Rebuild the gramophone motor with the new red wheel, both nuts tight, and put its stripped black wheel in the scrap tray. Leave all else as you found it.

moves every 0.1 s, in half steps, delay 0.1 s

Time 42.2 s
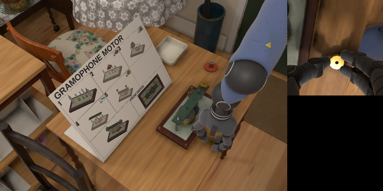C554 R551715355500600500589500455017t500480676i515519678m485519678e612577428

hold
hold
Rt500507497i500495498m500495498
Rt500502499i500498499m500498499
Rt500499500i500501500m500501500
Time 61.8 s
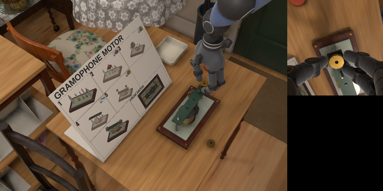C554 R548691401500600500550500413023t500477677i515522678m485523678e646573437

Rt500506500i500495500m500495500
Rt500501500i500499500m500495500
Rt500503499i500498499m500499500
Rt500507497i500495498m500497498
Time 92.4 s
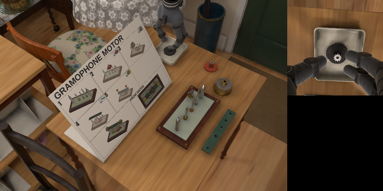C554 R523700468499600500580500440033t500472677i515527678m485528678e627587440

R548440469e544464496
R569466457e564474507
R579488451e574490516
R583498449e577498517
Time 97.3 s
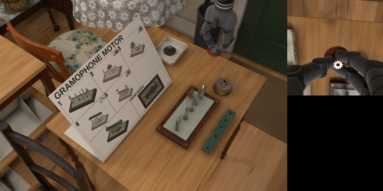C554 R562684440500600501580501440000t500488677i515510678m485510678e669576442

R462480416e453484487
R459496409e448490490
R458500407e446492491
R460500406e443494489
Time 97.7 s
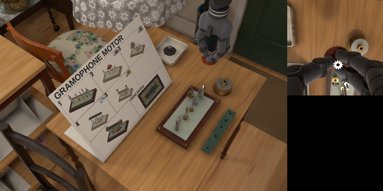C554 R553682421501600501580500440000t500488677i515510678m485510678e657572438

R458500407e442494488
R458500407e440494487
R461502410e439496485
R463500418e444498485
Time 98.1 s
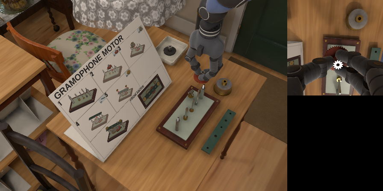C554 R543683401501600501580500440000t500488677i515510678m485510678e643569434

R467500427e450500485
R476500443e462500488
R485498459
R493498479
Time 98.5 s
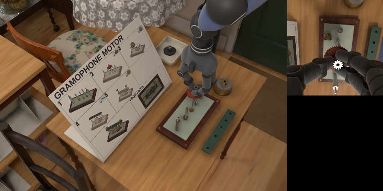C554 R537683388501600501580500440000t500488677i515510678m485510678e633568430

hold
R499498498
hold
hold
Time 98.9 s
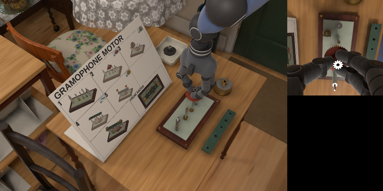C554 R537683387500600500580500440000t500488677i515510678m485510678e633568430

hold
R501498497497500497500
R502502499496502495500
R502514499
R501524497
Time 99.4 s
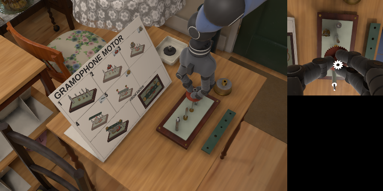C554 R537684388502600498579497439000t500488677i515510678m485510678e632570431

R501522497
R501514497
R500510496
R500510496
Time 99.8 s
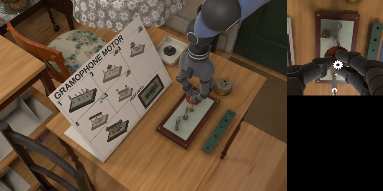C554 R537689388502600498579497439000t500488677i515510678m485510678e631572432

R499512498
R499516498
R499528498
R501542497e487522510
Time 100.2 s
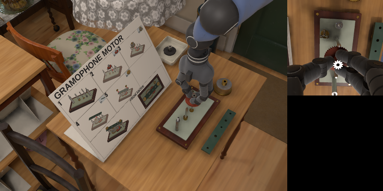C554 R537693387502600498579497439000t500488677i515510678m485510678e629575434

R501548497e487526510
R499544498e488528512
R501532497
R501520497
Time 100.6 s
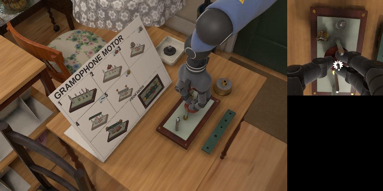C554 R537704388503600498579497439000t500488677i515510678m485510678e626580435

R500512496
R500508496
hold
hold
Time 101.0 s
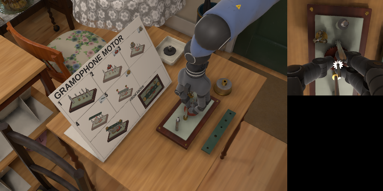C554 R537707387503600498579497439000t500488677i515510678m485510678e625581436

hold
R499498498t500502499i500498499m500499499
Rt500495500i500506500m500506500
Rt500487500i500514500m500514500
Rt500485500i500516500m500516500
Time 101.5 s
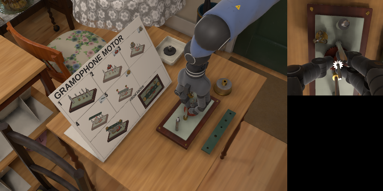C554 R537707388502600498579497439009t500483677i515515678m485515678e625581436

Rt500488500i500514500m500513500
Ri500507500m500507500
Rt500498500i500502500m500502500
hold
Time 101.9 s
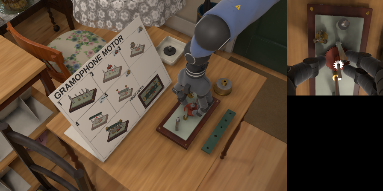C554 R537707387502600498579497439033t500471677i515527678m485527678e625581436

R501484497
R501462497
R501436497
R501416497e527456482
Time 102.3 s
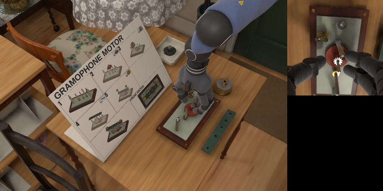C554 R537699388502600498579497439033t500471677i515527678m485527678e628577435

R511408504e538452482
R525412518e555460492
R545436535e572476506
R568470551503500501500e587498521
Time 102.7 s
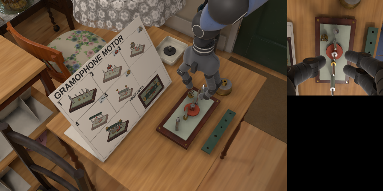C554 R543681392502600498579498439033t500471677i515527678m485527678e641568433

R581492561e598492517
R584498564e600484505
R582502560e596498511
R580514559502500499500e592522522
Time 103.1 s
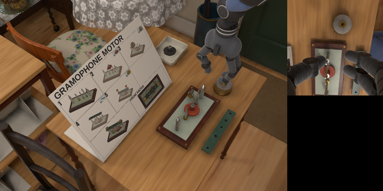C554 R562681406501600499579499439033t500471677i515527678m485527678e663567435

R565536550e570534527
R542562532502500499500e537542530
R521568513502500499500e509548531
R505556502e493548529
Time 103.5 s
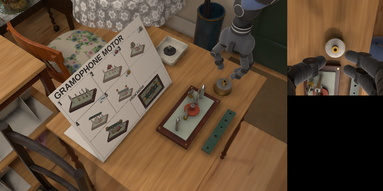C554 R572693415500600499580499439033t500471677i515527678m485527678e673576441

R501534497
hold
R500498496
hold
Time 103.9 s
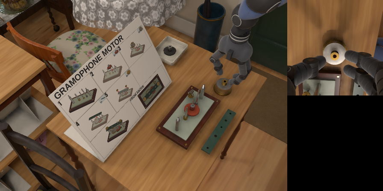C554 R572698415500600500579500439033t500471677i515527678m485527678e672579443

hold
R497520499501500502500t500491500i500509500m500509500
R497542499t500483500i500517500m500517500
R499550498
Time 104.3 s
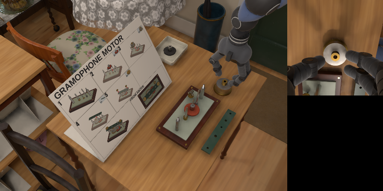C554 R572703415500600500579500439048t500464677i515534678m485534678e670582445

R499548498e488526514
R501538497i500504500e491520510
R498526496
R499512498
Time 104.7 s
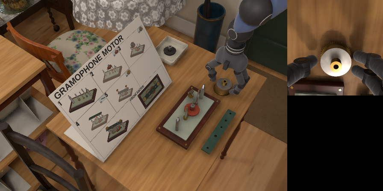C554 R572712415500600500579500439067t500455677i515544678m485544678e667586447

R501502497
hold
hold
Rt500504500i500496500m500496500
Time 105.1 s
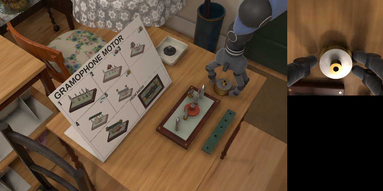C554 R572713415500600500579500439067t500455677i515544678m485544678e667587447

Rt500505500i500495500m500495500
Rt500505500
Rt500505500i500495500m500495500
Rt500505500i500495500m500495500
Rt500505500i500495500m500495500
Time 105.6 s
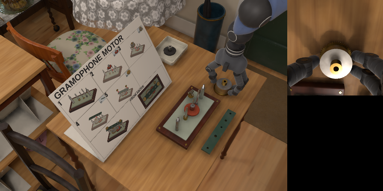C554 R572713415500600500579500439055t500461677i515538678m485538678e667587447

Rt500501500i500495500m500495500
Rt500503500i500498500m500498500
Rt500509498i500494499m500495499
Rt500515496i500491498m500491498
R499496498t500516495i500489497m500489497
R499482498t500516496i500488497m500488497
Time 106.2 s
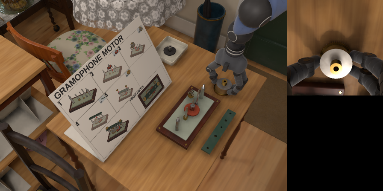C554 R572713415500600500579500439049t500464676i515536678m485535678e667587447

R501464497
R501442497
R500420496e523466482
R498402496e524454475
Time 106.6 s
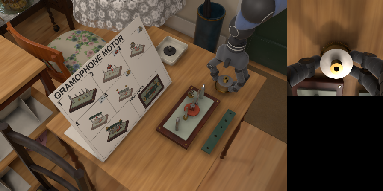C554 R572704415499600500579501439049t500464676i515536678m485535678e671581445

R492396492e519452472
R474408474e490454472
R454428454e458458472
R435458439e429468476
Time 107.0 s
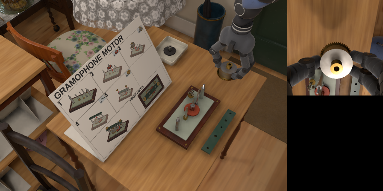C554 R568684411499600500579501439049t500464676i515536678m485535678e669571438

R424482430e413478479
R421494427e406486479
R423496426e408490478
R425496426e409492476
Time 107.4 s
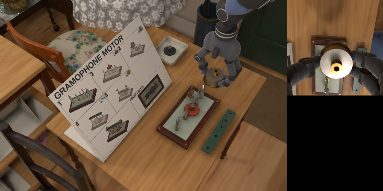C554 R551680396500600500579500439049t500464676i515536678m485535678e647565432

R425498428e412496472
R430504434e417502475
R441510445e430508480
R466522467e456514495
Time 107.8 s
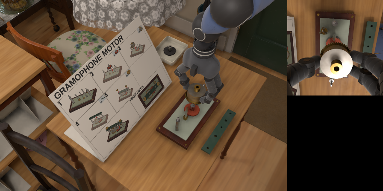C554 R535682382500600501580500439049t500464676i515536678m485535678e628564426

R490528487e480520509
R501518497e496516511
hold
hold
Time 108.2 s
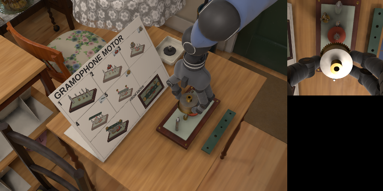C554 R532687379500600500579500439049t500464676i515536678m485535678e625567426

hold
R498496494
R495498493
R496500495499500498500
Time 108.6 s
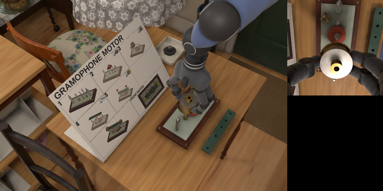C554 R531687378500600500580500439049t500464676i515536678m485535678e624567426

R498502496
R501506497
R501508497
R501510497
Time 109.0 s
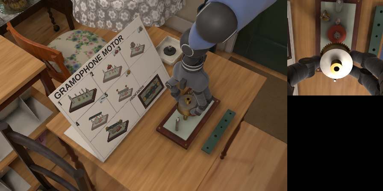C554 R531689378501600500579499439049t500464676i515536678m485535678e623568427

R501514497
R499528498
R498540496
R499540498e484524509
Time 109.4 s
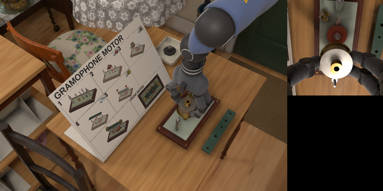C554 R531695378501600500579499439049t500464676i515536678m485535678e621572428

R501536497e486520508
R500524496
R501514497
R501504497
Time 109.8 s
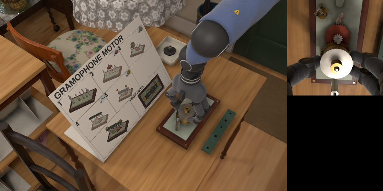C554 R531703378501600500579499439049t500464676i515536678m485535678e618576430

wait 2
R501498497t500511498i500490498m500491498
Rt500504499i500497499m500497499
Rt500499500i500501500m500501500
R499498498t500498500i500502500m500502500
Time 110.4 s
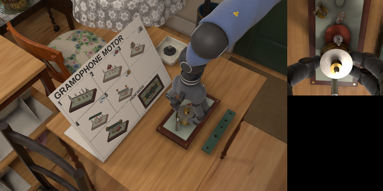C554 R531704378500600500579499439052t500463677i515537678m485537678e618576430

Rt500497500i500503500m500503500
Rt500496500i500504500m500504500
Rt500494500i500506500m500506500
Rt500496500i500504500m500504500
Ri500502500
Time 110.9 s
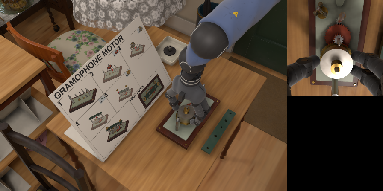C554 R531704378500600500579499439061t500458677i515542678m485541678e618576430

Rt500499500
R501494497
R501474497
R501452497
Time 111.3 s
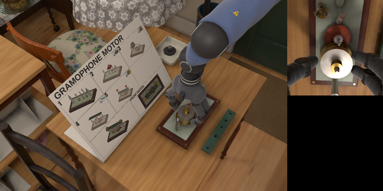C554 R531702379500600500579499439064t500456677i515543678m485542678e619575430

R500428496e524464485
R504414494e533454481
R530422485
R561444474
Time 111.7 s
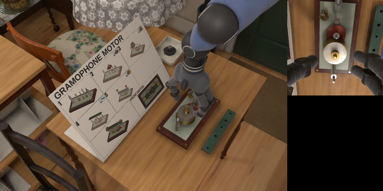C554 R534685377500600500579500439064t500456677i515543678m485542678e627566426

R583470465
R591494459e556492513
R589520460e542504517
R578542464e525518522
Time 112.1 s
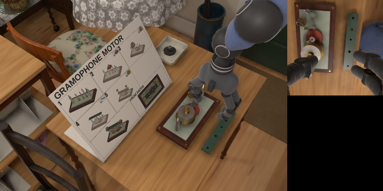C554 R553683369499600500579501439064t500456677i515543678m485542678e639563429

R551564476500498500500
R523576488
R507566495499500498500
R502546495
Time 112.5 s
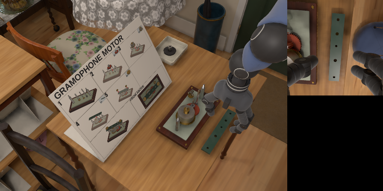C554 R560699366500600500580500440064t500456677i515543678m485542678e635571433

R502520495
R503504497
hold
hold
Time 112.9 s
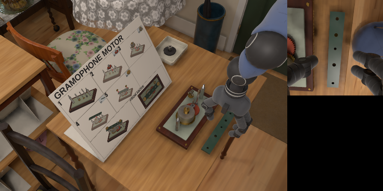C554 R561702366500600500580500440064t500456677i515543678m485542678e634573434

R497526497t500504500i500496500m500496500e489514505
R497552497t500505500i500495500m500495500e474530511
R499554498t500505500i500495500m500495500e475536513
R501540497t500505500i500495500m500495500
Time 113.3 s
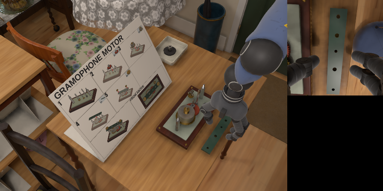C554 R560711366500600500580500440056t500460677i515539678m485538678e629578435

R503520497t500505500i500495500m500495500
Rt500503500i500497500m500498500
Rt500512497i500491498m500491498
Rt500504499i500497499m500497499
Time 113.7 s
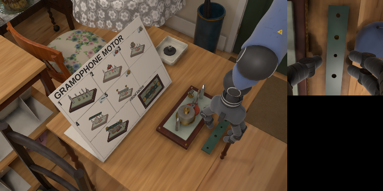C554 R560714366500600500580500440045t500466676i515533678m485534678e627580436

Rt500502500i500498500m500498500
R499498498t500502502i500497501m500497501
Rt500502501m500497501
Rt500504500i500496500m500496500
